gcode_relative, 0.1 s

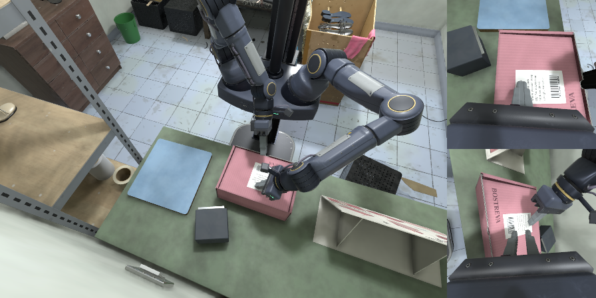R 428 73 190, 63 25 -74, 76 -1 64, 16. L 537 92 120, -4 -54 -84, -100 9 0, 0. Base. Camera 880 119 933, -47 -22 -85, -35 94 -5

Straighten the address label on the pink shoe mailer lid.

T1 G91 G1 X-2.0 Y-9.8 Z10.3 A0.0 B0.0 C0.0 S56.2
T2 G91 G1 X-8.5 Y-0.3 Z5.1 A0.0 B0.0 C0.0 S0.2
